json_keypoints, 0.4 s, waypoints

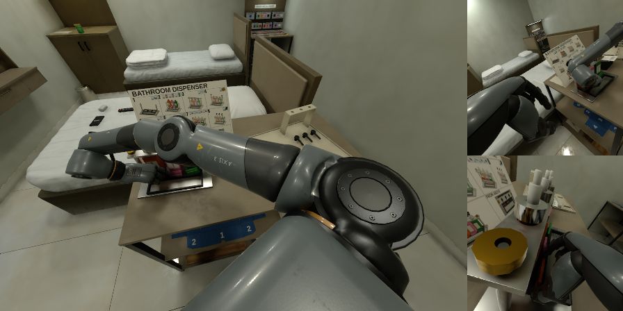R 585 -23 43, 25 -22 -94, -60 -80 2, 37, tips 17 10 124, 27 83 125, 6 44 75, -13 41 66. L 617 356 304, -16 -30 -94, -68 72 -12, 12, tips 17 -26 124, 25 -67 125, 6 -44 75, -13 -40 66. Base. Head -38 48. Camera 112 -48 565, 53 -41 -74, -62 -79 0
{"right": {"points": [554.4, 3.1, 156.1, 602.1, -0.3, 42.4, 567.8, -45.9, 43.7], "thumb": [16.6, 9.7, 123.6], "index": [26.8, 82.7, 125.3], "middle": [5.6, 43.8, 74.5], "ring": [-13.1, 40.6, 66.2]}, "left": {"points": [636.3, 392.1, 416.7, 605.9, 367.4, 302.2, 628.0, 344.0, 305.9], "thumb": [16.6, -26.4, 123.6], "index": [25.3, -66.5, 125.2], "middle": [5.6, -43.9, 74.7], "ring": [-13.1, -40.0, 66.3]}, "base": [0.0, 0.0, 0.000], "head": [-0.662, 0.837]}

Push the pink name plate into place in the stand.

{"right": {"points": [554.7, 3.3, 163.3, 602.5, 0.0, 49.6, 568.1, -45.8, 50.9], "thumb": [16.6, 9.8, 123.6], "index": [26.3, 83.4, 125.2], "middle": [5.6, 43.3, 74.7], "ring": [-13.4, 40.9, 66.2]}, "left": {"thumb": [17.4, -26.3, 123.6], "index": [25.6, -65.7, 125.2], "middle": [5.6, -43.4, 74.9], "ring": [-13.2, -40.0, 66.1]}}
